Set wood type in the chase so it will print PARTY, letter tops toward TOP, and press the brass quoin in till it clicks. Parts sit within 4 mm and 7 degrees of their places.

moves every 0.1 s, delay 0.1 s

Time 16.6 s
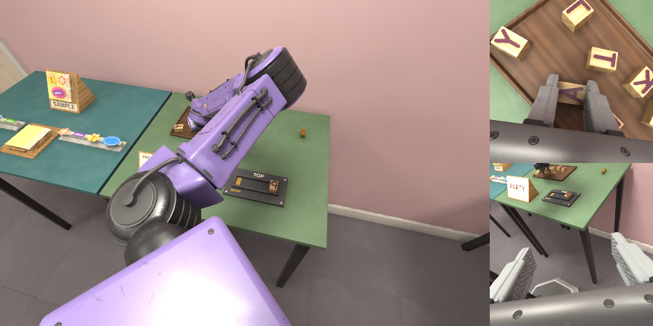C552 R584600241460543581591506542094e567600126 L455660422478582553592499539033e512561347 E556552

L509475492500508500500e509484488
L518471483500518500500e517484480
L530475472500530500500e521487476
L538481465500540500500e520491477
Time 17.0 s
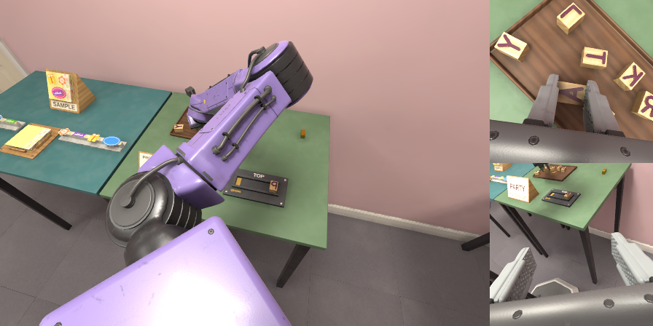C552 R584600241460543581591506542094e567600126 L458654420482582555595500532033e515557343 E556552

L543487460500547500500e514491482
L544491459500550500500e507490488
L544494457500551500500e502489492
L544495456500551500500e499490495
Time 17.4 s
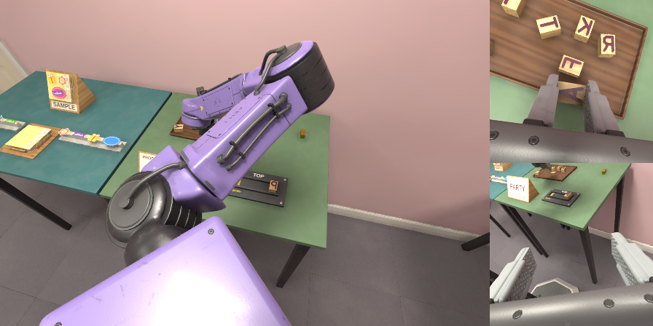C552 R584600241460543581591506542094e567600126 L471649408509582557599500484033e520554337 E556552

L544496454500551499500e500492496
L544497453500551499500e501494496
L544498452499551499500e504497494
L544500450499551500500e507499491
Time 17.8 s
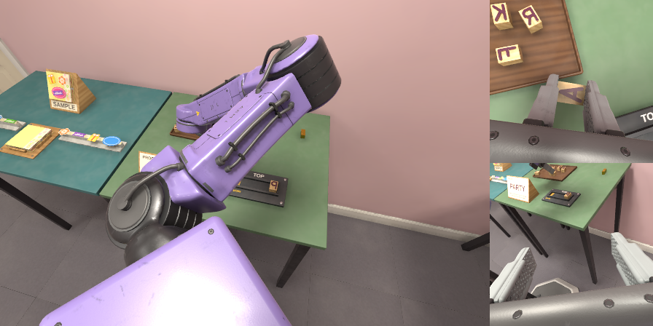C552 R584600241460543581591506542094e567600126 L486647393538582543575501433033e521551335 E556552

L544501448499551500500e511501487
L544502445500551500500e514503482
L546505442499551499500e519505476
L546508440499548499500e516499474
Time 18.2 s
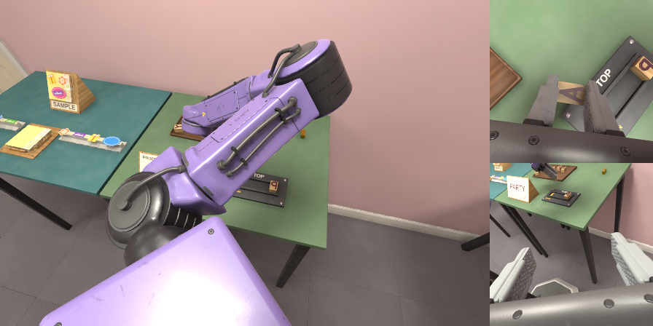C552 R584600241460543581591506542094e567600126 L500647377555582516526501404033e525551330 E556552

L542512446499537500500e510491476
L535515456499524500500e504487482
L523512472499512500500e501490490
Le500495496
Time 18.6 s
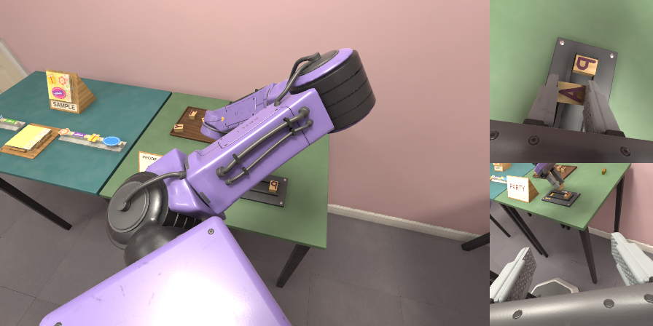C552 R584600241460543581591506542094e567600126 L514650359556582490481501402033e529549322 E556552

hold
L500501499
hold
hold
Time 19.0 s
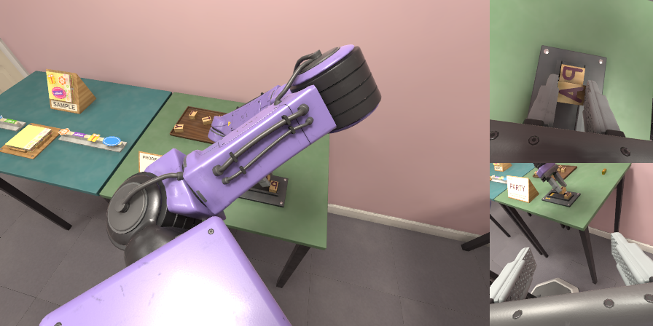C552 R584600241460543581591506542094e567600126 L517652356556582487477500403033e529548321 E556552

L501505499
L501511499500501500500e497503508
L502515499e496503510
L502515499e495502511
